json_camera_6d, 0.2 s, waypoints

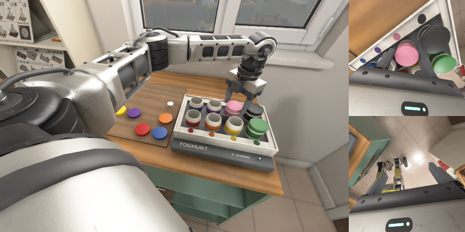R 395 184 44, 0 70 71, 70 51 -50, 110. L 229 -41 520, 0 70 71, 51 61 -61, 66. Base. Head 46 45. Camera 445, 0 -70 -71
{"right": {"position": [0.395, 0.184, 0.044], "rotation": [0.716, -0.498, 0.490, 0.699, 0.509, -0.503], "gripper": 0.110}, "left": {"position": [0.229, -0.041, 0.520], "rotation": [0.862, -0.359, 0.359, 0.508, 0.613, -0.606], "gripper": 0.066}, "base": [0.000, 0.000, 0.000], "head": [0.797, 0.791]}

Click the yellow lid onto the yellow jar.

{"right": {"position": [0.395, 0.184, 0.044], "rotation": [0.716, -0.498, 0.490, 0.699, 0.509, -0.503], "gripper": 0.110}, "left": {"position": [0.228, -0.049, 0.512], "rotation": [0.862, -0.358, 0.359, 0.508, 0.613, -0.605], "gripper": 0.072}, "base": [0.000, 0.000, 0.000], "head": [0.797, 0.791]}
